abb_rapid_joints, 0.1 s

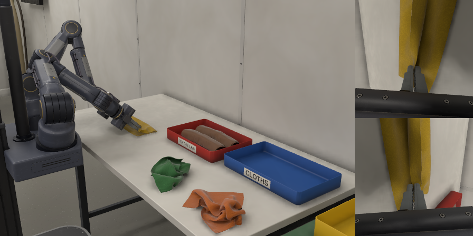R joints -81 90 -67 130 -32 -37 3, 460 -74 827, 72 0 -69, 69 0 72, 2. L joints 0 49 19 131 -139 56 47, 469 101 827, 71 0 -70, -70 0 -71, 2. Torso joints 481. Base. Camera -387 -1706 1504, 52 79 -33, 83 -55 -2
T_ROB_R: MoveAbsJ [-81.4,89.6,-67.4,130.3,-31.7,-36.5,2.7], vmax, fine, tool0;
T_ROB_R: g_MoveTo 2.2;
T_ROB_L: MoveAbsJ [-0.5,48.8,19.0,130.6,-138.5,55.9,46.8], vmax, fine, tool0;
T_ROB_L: g_MoveTo 2.3;
Set_torso [481.2];
Set_base [0.0,0.0,0.0];

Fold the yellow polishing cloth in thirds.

T_ROB_R: MoveAbsJ [-81.4,89.0,-67.7,130.4,-32.2,-36.3,2.7], vmax, fine, tool0;
T_ROB_R: g_MoveTo 24.2;
T_ROB_L: MoveAbsJ [-0.1,48.1,19.2,130.8,-138.6,55.2,46.8], vmax, fine, tool0;
T_ROB_L: g_MoveTo 24.4;
